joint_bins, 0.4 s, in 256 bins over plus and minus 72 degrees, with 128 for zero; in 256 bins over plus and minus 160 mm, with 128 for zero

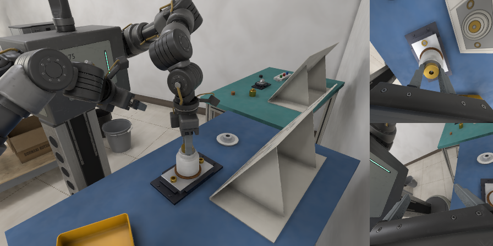R joints 76 37 -50 130 -65 28 -78, 352 -53 236, -31 77 -56, 95 20 -26, 110. L joints 111 -8 -114 72 -71 28 32, 552 -24 118, 0 0 -100, 66 -75 0, 35. Torso joints 690. Base. Camera 842 -475 510, -48 72 -50, 84 54 -3

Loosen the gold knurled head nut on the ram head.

128 128 128 128 128 128 128 255 127 128 129 128 127 128 207 3 128 128 128 128
